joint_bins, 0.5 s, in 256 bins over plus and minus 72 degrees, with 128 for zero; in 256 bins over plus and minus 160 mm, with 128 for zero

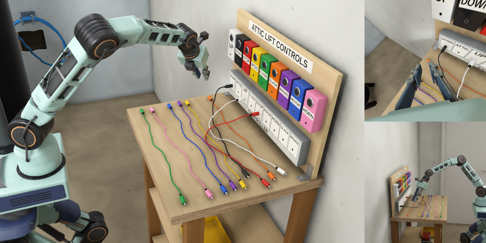R joints 24 36 52 89 -13 33 -27, 664 222 149, 42 45 -78, 74 -68 1, 24. Torso joints 269. Base. Camera 159 -1032 823, 27 79 -55, 95 -32 0

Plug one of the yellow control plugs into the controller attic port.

139 144 146 124 129 145 91 45 127 128 128 128
